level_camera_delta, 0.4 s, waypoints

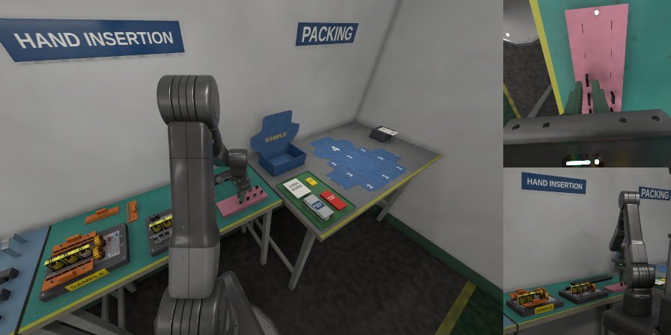R -52 633 574, 0 100 0, -52 0 86, 13. Base. Camera 701, 0 62 78, 100 0 0

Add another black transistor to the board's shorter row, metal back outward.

R500519500500500500500 B500500500
